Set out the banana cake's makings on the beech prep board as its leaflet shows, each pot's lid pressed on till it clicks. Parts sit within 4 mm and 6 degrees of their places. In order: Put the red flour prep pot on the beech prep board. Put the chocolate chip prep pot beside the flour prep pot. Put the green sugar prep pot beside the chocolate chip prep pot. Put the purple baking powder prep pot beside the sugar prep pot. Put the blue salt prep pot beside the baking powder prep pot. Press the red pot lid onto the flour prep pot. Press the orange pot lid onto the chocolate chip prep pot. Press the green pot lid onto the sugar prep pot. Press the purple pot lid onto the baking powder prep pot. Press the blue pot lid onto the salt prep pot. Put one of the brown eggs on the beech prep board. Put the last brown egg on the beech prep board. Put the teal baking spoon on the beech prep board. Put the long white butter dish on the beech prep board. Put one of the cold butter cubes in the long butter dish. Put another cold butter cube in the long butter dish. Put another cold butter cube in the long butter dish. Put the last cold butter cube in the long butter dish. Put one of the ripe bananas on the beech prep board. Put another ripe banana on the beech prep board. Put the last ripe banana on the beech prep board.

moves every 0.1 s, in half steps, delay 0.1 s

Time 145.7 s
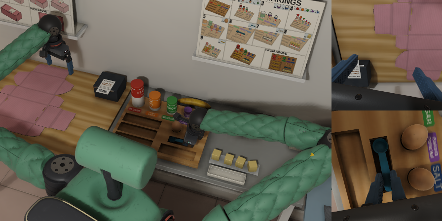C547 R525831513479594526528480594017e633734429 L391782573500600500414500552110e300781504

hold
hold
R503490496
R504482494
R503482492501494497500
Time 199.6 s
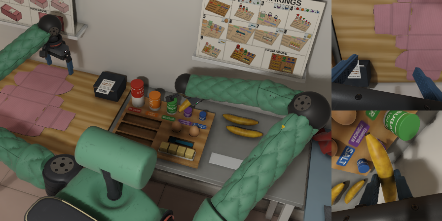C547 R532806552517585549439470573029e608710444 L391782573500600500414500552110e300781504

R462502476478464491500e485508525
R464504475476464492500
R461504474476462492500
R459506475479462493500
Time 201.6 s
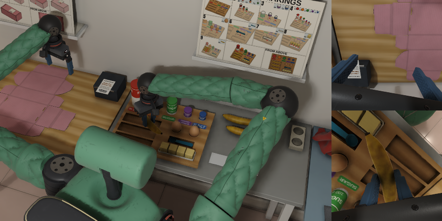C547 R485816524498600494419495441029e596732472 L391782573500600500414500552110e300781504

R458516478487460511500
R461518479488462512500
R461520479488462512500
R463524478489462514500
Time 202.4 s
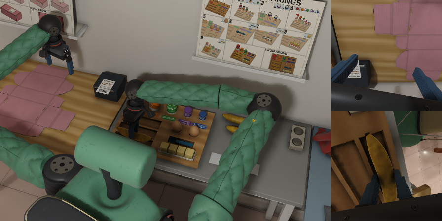C547 R469826516491596473466472410029e590752485 L391782573500600500414500552110e300781504

hold
hold
hold
R500502496501498502500
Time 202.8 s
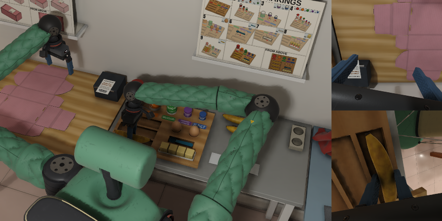C547 R468827515491596472470470409029e589754486 L391782573500600500414500552110e300781504

R500506496
R500512496501498502500
R501518497
R501516497
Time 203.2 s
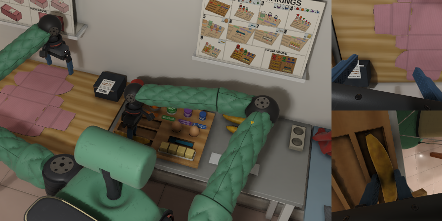C547 R468830515490595472472470409029e590756486 L391782573500600500414500552110e300781504

R501510497502500499510
R501502497502500499509
R501500497500500500500
hold
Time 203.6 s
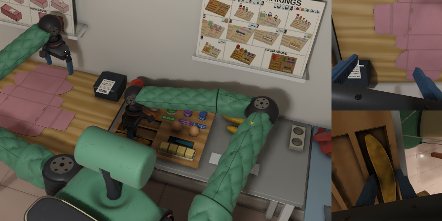C547 R468832515491596473472471409039e590758487 L391782573500600500414500552110e300781504

R501498497
hold
hold
hold
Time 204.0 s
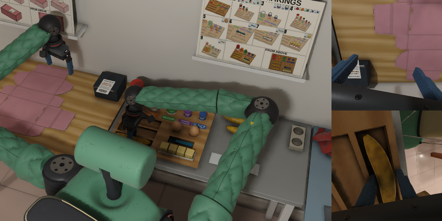C547 R468832515490596472472471409038e590758487 L391782573500600500414500552110e300781504

hold
hold
hold
R500496496
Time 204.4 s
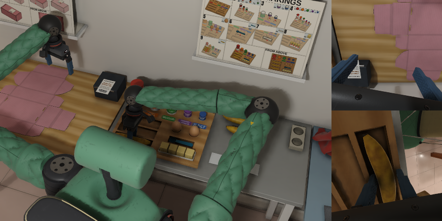C547 R468832515490596472472471409038e590758487 L391782573500600500414500552110e300781504

R499494494
R499494494
hold
hold
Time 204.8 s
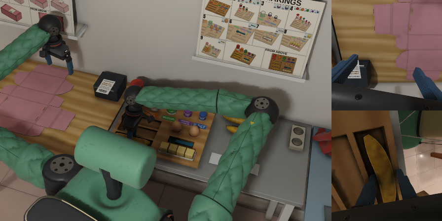C547 R468832514490596472472471409038e590758487 L391782573500600500414500552110e300781504

hold
R500496496
R500494496
hold
hold
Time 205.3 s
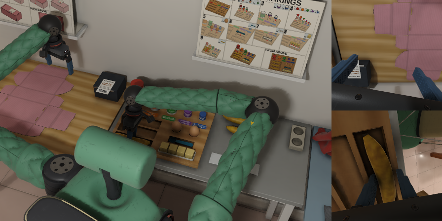C547 R467832514490596472472471409039e590758487 L391782573500600500414500552110e300781504

hold
R500498500
R501498502
hold
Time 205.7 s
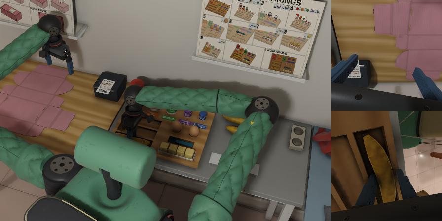C547 R467832514490596472472471409038e590758487 L391782573500600500414500552110e300781504

R502498499
hold
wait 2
R500488500
R504476503
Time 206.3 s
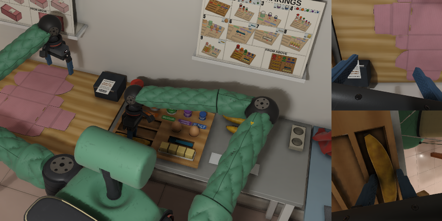C547 R468832515490596472472471409038e590758487 L391782573500600500414500552110e300781504

R509468505e496484497
R517466507502500499500e504484494
R536468505506500499500e521488483
R560472500506500499512e541488469
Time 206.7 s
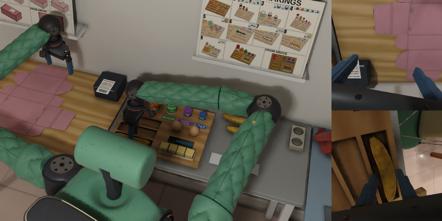C547 R470825516491596473472472408038e591754485 L391782573500600500414500552110e300781504

R584478495508500498500e556490455
R599480492507500497500e567492445
R606480489507500497500e569496440
R606480489507498497500e571496435
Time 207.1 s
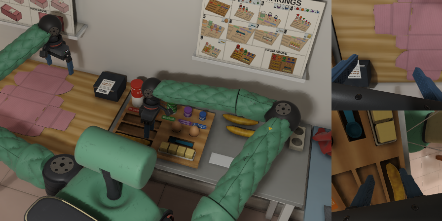C547 R489821516492597479471477407050e604751474 L391782573500600500414500552110e300781505

R604480490507498497500e567496432
R605476492507500497500e564498429
R608478494507500497500e564498425
R607484495509498496500
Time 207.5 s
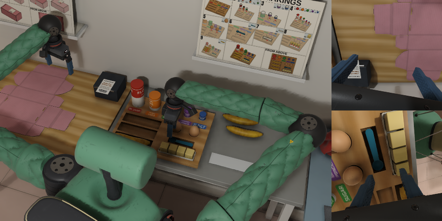C547 R513816515494599485472483406050e620749457 L391782573500600500414500552110e300781504

R608490499509498496500
R608498503508500498500
R608508508507500497500e545520436
R605516511509500496500e537518442
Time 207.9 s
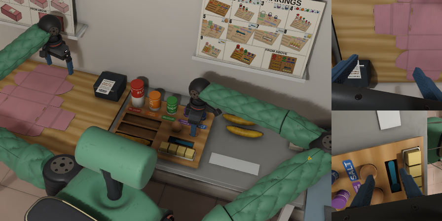C547 R537816515495599491472490405050e634751440 L391782573500600500414500552110e300781504

R603518515507500497500e531520449
R604520519507500497500
R605520525507500497500
R602520527505500497500
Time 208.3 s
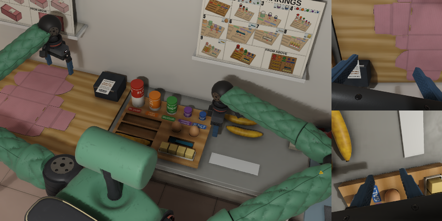C547 R560820520498600497472496404050e642755427 L391782573500600500414500552110e300781504

R602520531504500498500e514522478
R598520533504500498500e510518484
R585518528505500497500
R567518523
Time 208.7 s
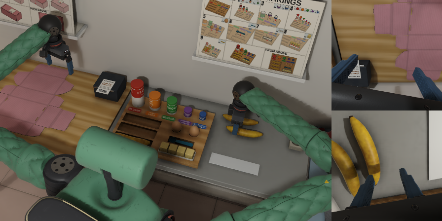C547 R581825527499600499472499404050e646760419 L391782573500600500414500552110e300781504

R544514517
R525510510
R512504503501500497500
hold
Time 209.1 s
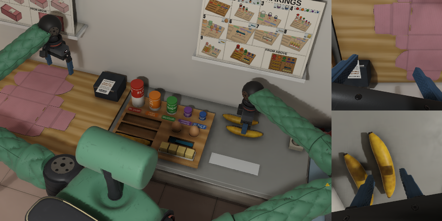C547 R590829531499600500472500404050e647764418 L391782573500600500414500552110e300781504

hold
R501504497
R501512497
R501524497
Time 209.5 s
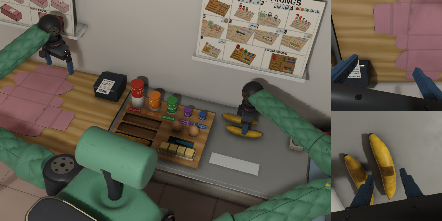C547 R590830531500600500472500404050e647764418 L391782573500600500414500552110e300781504

R501530497e500514509
R501526497e498508510
R501516497
hold
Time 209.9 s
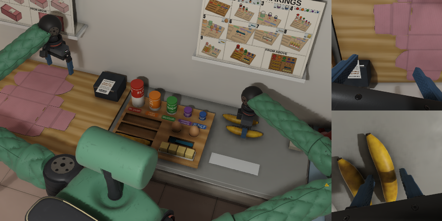C547 R590836531500600500472500404050e647766418 L391782573500600500414500552110e300781504

R501500497
R501498497501500502477
hold
hold
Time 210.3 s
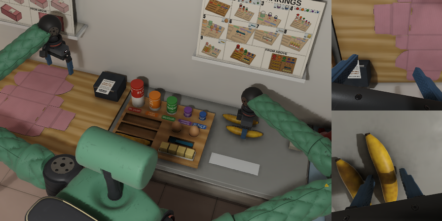C547 R590836531499600500472500404040e647766418 L391782573500600500414500552110e300781504

hold
hold
hold
R499488498502500499495
R496476497
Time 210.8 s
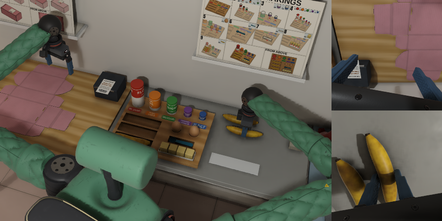C547 R590836531499600500472500404031e647767418 L391782573500600500414500552110e300781504

R489466496
R476462496
R452460497502500499500
R428460497e483476535
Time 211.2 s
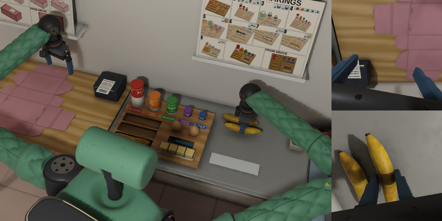C547 R586829531500600501472501404030e647764419 L391782573500600500414500552110e300781504

R410464497502500499500e475474550
R398466500503500501500e471478559
R396468506503500501500e467480565
R398468509e461478570
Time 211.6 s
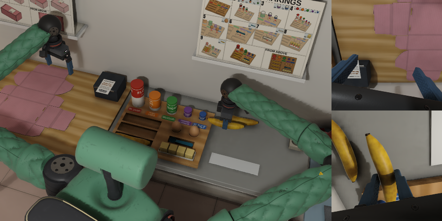C547 R566822531501600503472503404030e642758427 L390782573500600500414500552110e300781504

R396470515e453478578
R398472518500500500500e448480581
R397474521e444482582
R395478522498500501500e440484582
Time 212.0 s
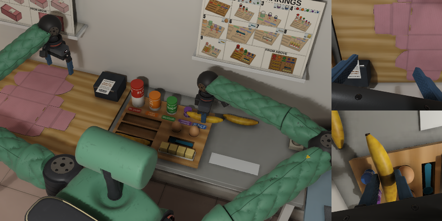C547 R543816535501600503472503404030e633752442 L391782573500600500414500552110e300781504

R394482520e434484583
R395486517500500500500
R394492515
R391498513500500500500e425496579
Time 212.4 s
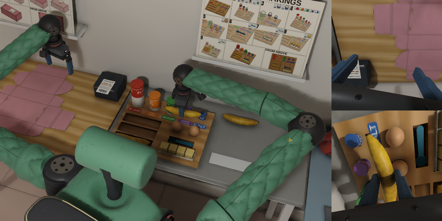C547 R519813539501600502472502404030e619748458 L391782573500600500414500552110e300781504

R394506511e423498575
R395514508500502500500e426508571
R396526506499502503500e425518570
R404534504499502503500e428520562
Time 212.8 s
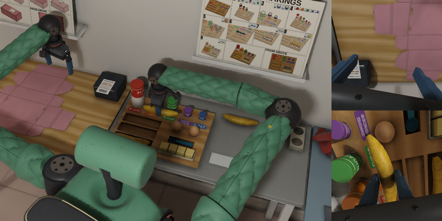C547 R495816542502600501471501404030e603746474 L391782573500600500414500552110e300781504

R421538502499502503500e438526552
R438538501e450530544
R461530501e466522530
R479520499e478518519
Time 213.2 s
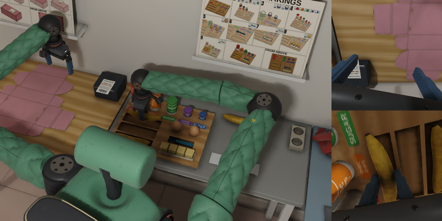C547 R478825543500600500470500405030e590750484 L391782573500600500414500552110e300781504

R492506497
hold
hold
hold
R503500496501502502500
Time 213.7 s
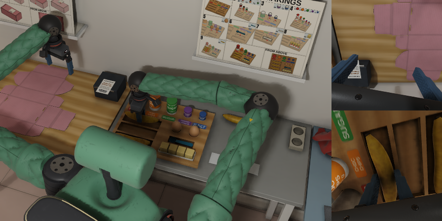C547 R477827543500600500470500405030e588752486 L391782573500600500414500552110e300781504

R503506496501504502500
R503512496
R501516497
R501516497
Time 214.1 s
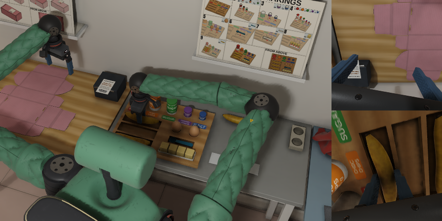C547 R477829543499600501468500405030e589753486 L391782573500600500414500552110e300781504

R501510497500500500510
R501502497500500500508
hold
hold
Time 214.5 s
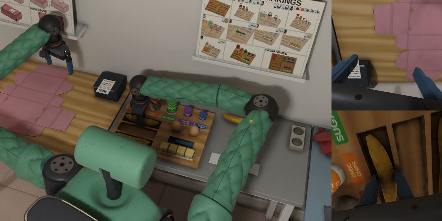C547 R477832543499600500468500405038e589755486 L391782573500600500414500552110e300781504

hold
hold
R501486497
R501476497
R505466496503500501500
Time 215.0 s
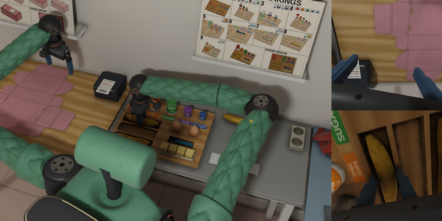C547 R477831543499600500468500405038e589754486 L391782573500600500414500552110e300781504

R512462497504500503500
R532464493505502506500e530494479
R555468489506502508512e553496463
R580470486507502510500e572504447
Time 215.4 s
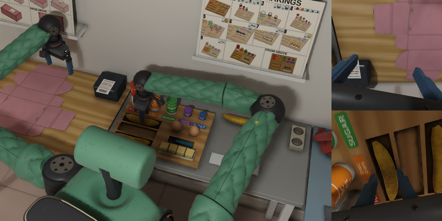C547 R482824542496600503467502406038e593751483 L391782573500600500414500552110e300781504

R595474485507502510500e583514438
R604474485507502510500e588520429
R603474488507502510500e581520428
R602476491509502509500e575522426
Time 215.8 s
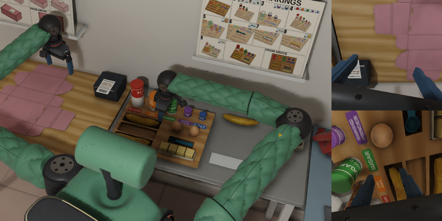C547 R503818540489599509466505406050e612752468 L391782573500600500414500552110e300781504

R605474492509502509500e574526422
R604480490509500509500e568528420
R604490490510500511500e565534418
R606502489512502512500e563544414
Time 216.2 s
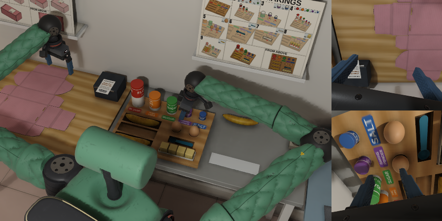C547 R526814538481597516465509407050e630756449 L391782573500600500414500552110e300781504

R602516491515502513500e561552411
R601526493518502514500e553556412
R600534496515502513500
R598534506507502510500
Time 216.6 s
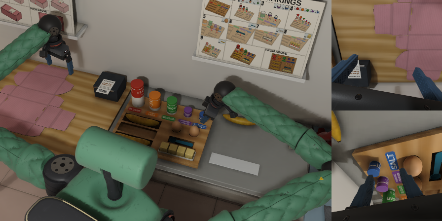C547 R549818537472592527462515409050e644766428 L391782573500600500414500552110e300781504

R600530518500502509500
R597522531495502507500e507530488
R593518537488504503500e498516510
R579512535486502502500e491506527
